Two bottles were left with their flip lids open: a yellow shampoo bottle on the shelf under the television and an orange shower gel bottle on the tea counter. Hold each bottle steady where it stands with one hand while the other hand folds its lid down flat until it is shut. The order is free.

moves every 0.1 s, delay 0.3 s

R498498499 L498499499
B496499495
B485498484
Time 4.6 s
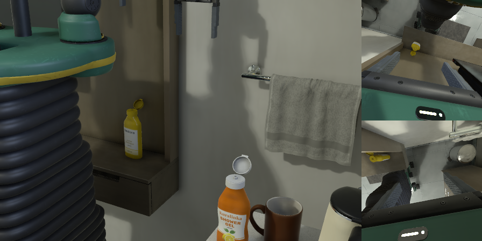C522 R509572612500600500591500457110e446465585 L433554656500600500410500543110e363467625

B472496469
L497496492 B459494455
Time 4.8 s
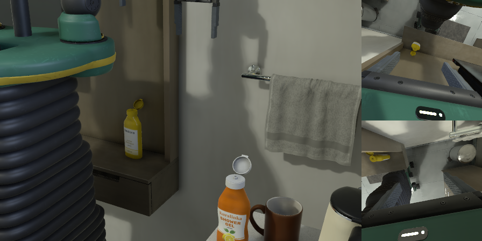C522 R509572612500600500591500458110e446465585 L433554656500600500410500543110e363467625

R497497490 B450492445
B443492438
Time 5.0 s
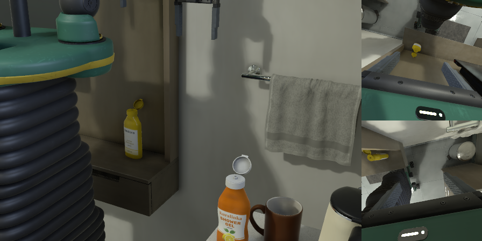C522 R509573605500600499589500454110e445465581 L435555652499600499411500546110e363467622

B441493436
B443493438
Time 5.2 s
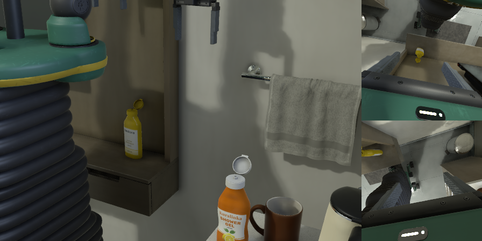C522 R508572585500600499585500448110e443465567 L437554637499600499415500552110e364467615

B450494444
B459495455
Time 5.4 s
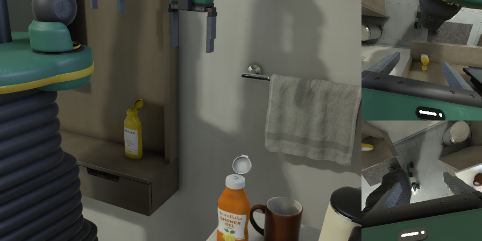C522 R504572557500600500580500440110e438465549 L438554616499600500420499561110e363467604

B472496468
B486498483
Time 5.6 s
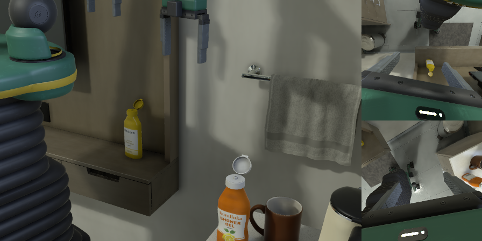C522 R498573532500600501574501432110e431465531 L438554597499600501426499568110e362467593

hold
hold
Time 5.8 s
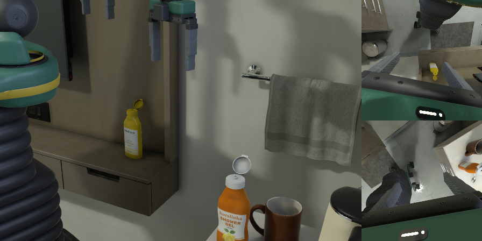C522 R492572517500600501569501428110e424465519 L436553586500600501431499572110e360467585

hold
hold
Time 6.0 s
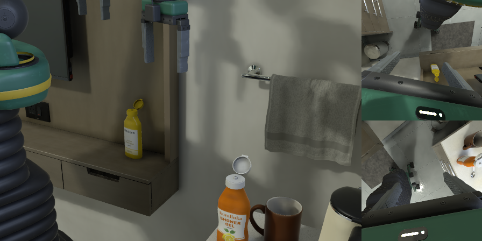C522 R489572513500600501568500427110e421465514 L435553583500600501432499573110e359467582

hold
hold
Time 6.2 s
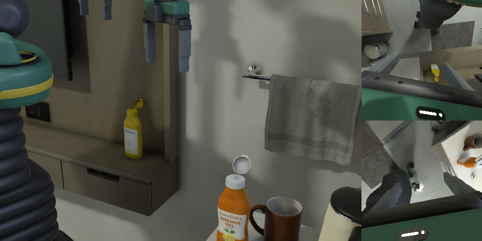C522 R490572516500600500568500427110e421465514 L436554585500600500432500573110e360467582

hold
hold
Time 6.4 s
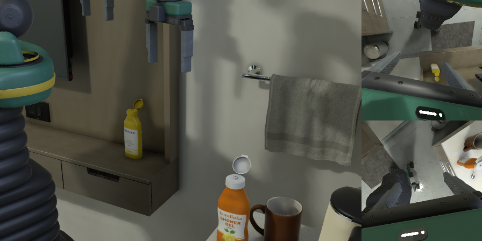C522 R491572516500600500568500427110e422465514 L437554586499600500432500573110e360467582

hold
R499499501
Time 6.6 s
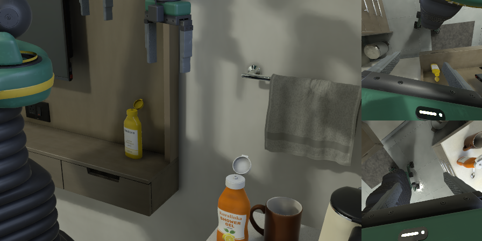C522 R490572515500600500568500427110e422465514 L436554584500600500432500573110e360467582

R498502500e501504500 L498502500e501504500
R497507499e501510500 L497508499e501510500
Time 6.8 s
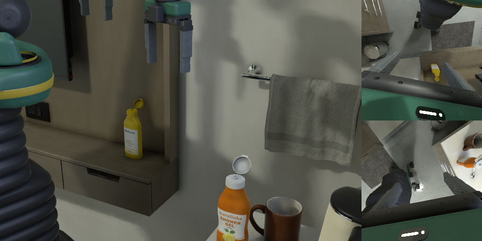C522 R491572515500600500568500427110e422465514 L436554584500600500432499573110e360467582

R497513499e501516500 L497514499e501517500
R498519500e501520501 L498519500e501520500
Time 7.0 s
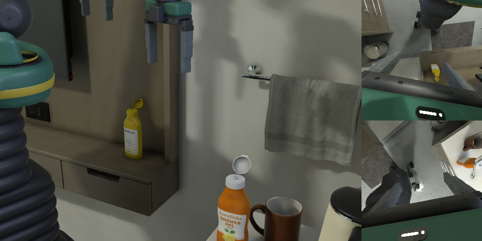C522 R491572515500600500568500427110e422465514 L437554585500600500432500573110e360467582

R499524501e504522502 L499524500e502522500
R499524501e504522501 L499525500e502522500
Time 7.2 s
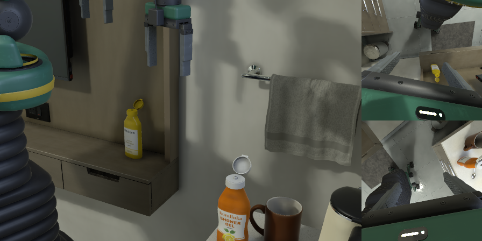C522 R491574515500600500568500427110e422467514 L436556584500600500432500573110e360468582

R499521500e502522500 L499521500e501521500
R498519500e501521500 L498519500e501521500
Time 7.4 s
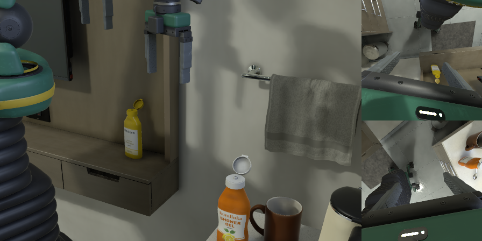C522 R490579515500600500568500427110e422471514 L436560584500600500432500573110e360473582

R498519500e501521500 L497519500e501521500
R498519500e501521501 L497520500e501521500
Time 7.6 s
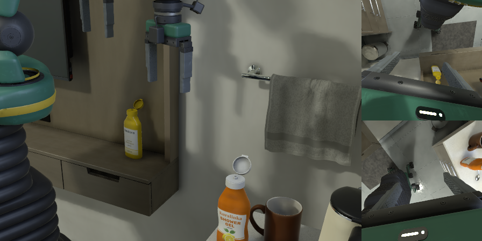C522 R491586515500600500568500427110e423476514 L436567584500600500432500573110e361477582

R498518500e500521501 L498518500e501521500
R498518500e500521500 L499518501e501521500
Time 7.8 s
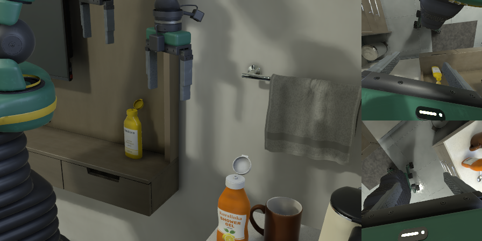C522 R491590515500600500568500427110e423480514 L436571584500600500432500573110e361482582

R499518500e501521500 L499519501e501521500
R499519500e501521500 L498520500e501521500
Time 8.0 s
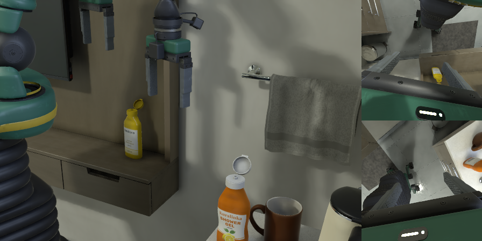C522 R491594515500600500568500427110e423485514 L436576584500600500432500573110e360486582

R498519500e501521500 L498519499e500521500
R498519500e501521500 L498519500e501521500
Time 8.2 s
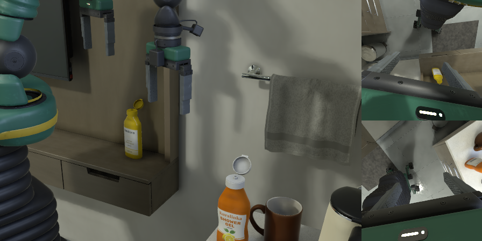C522 R491599515500600500568500427110e423489514 L436580585500600500432500573110e360490582

R498518500e500521500 L498518500e501521500
R498518500e500521500 L498518500e500521500
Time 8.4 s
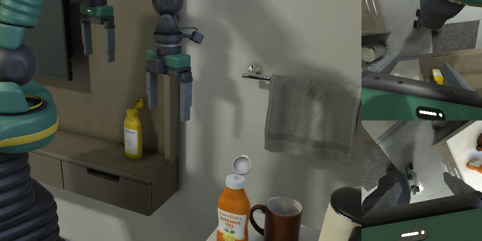C522 R491603515500600500568500427110e423494514 L436585584500600500432500573110e361495582

R498515500e499521500 L498515500e500521500
R499509500e498516500 L498510500e500517500
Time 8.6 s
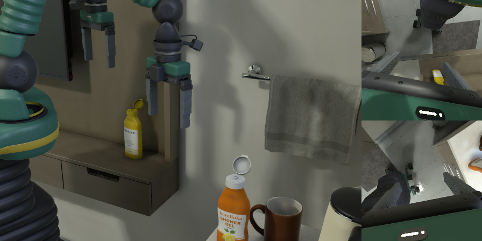C522 R491608515500600500568500427110e423498514 L436589584500600500432500573110e361499582

hold
R498499500
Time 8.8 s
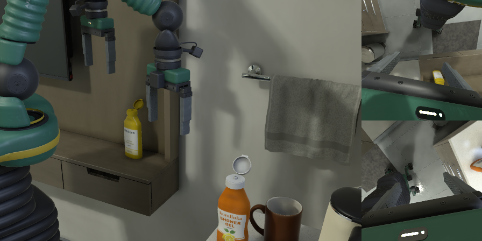C522 R490612515500600500568500427110e423502514 L436593584500600500432500573110e360504582

hold
hold
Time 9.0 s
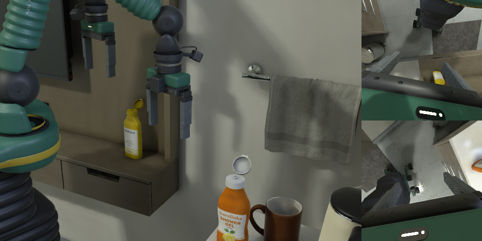C522 R491613515500600500568500427110e422506514 L436595584500600500432500573110e360508582

hold
R497500507501500500500 L497503504502503502500
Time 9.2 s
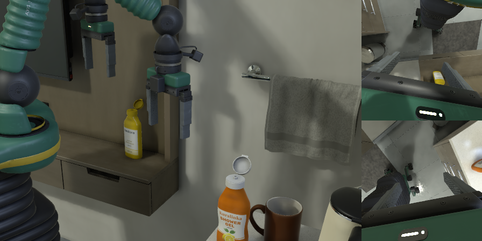C522 R491613515500600500568500427110e422507514 L436595584500600500432500573110e360508582

R496501513503501501500 L495506507503506503500
R497501510 L496505505502505502500
R498500504 L497501502501502501500e503502507
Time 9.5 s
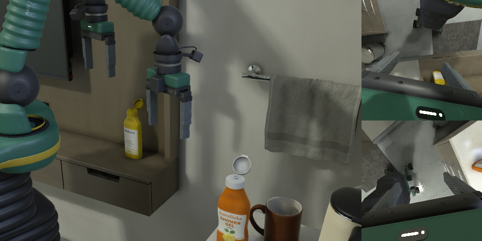C522 R491613515500600500568500427110e422506514 L436595584500600500432500573110e360508582

L498499500e502502511
Le501501510
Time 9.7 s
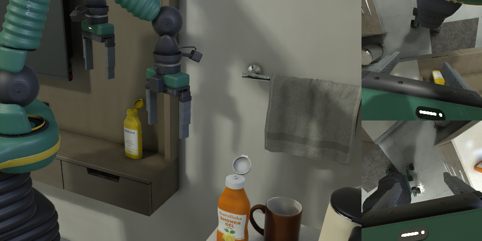C522 R490614517499600502568502426110e422507514 L435596586497600502435496576110e361508582

R497500507502500500460 L496503504502503502500
R494503520504501501460 L493511510505509506500
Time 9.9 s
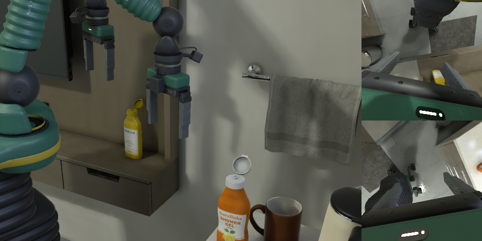C522 R490614518499600503567503426110e423507514 L435597586496600503437495577110e362509583

R492505530506501501460 L491516514507514508500
R492506533507502502460 L490518516508515509500e515508505
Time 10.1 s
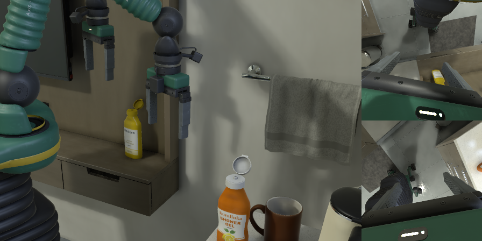C522 R490614518499600503567503426110e422507514 L435597586496600503437495577110e362509585

R492506533508502502460 L490518517509515509500e516508506
R492506533508501502460 L491518517509515509500e516509505
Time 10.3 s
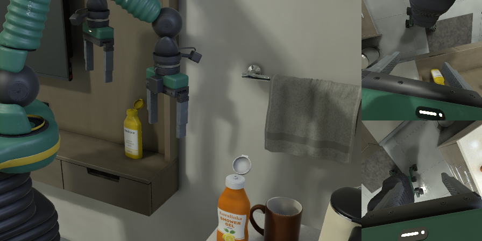C522 R489615522498600505567505426093e423507515 L434599588493599507442490581110e364510586

R491506533508501501460 L491518516508516509500e516509507
R491506532507502501465 L491518516508516509500e516510506
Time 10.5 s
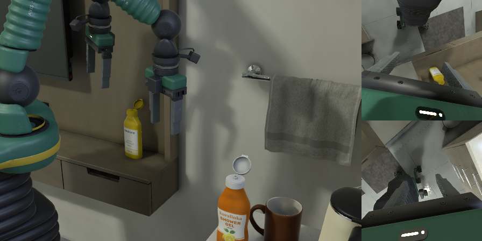C522 R487617529497599510566510425064e423507516 L432603591487598514452482586110e367511587

R492506533507502502500 L491518516509515509500e516510505
R492506533508501502500 L492518516509515509500
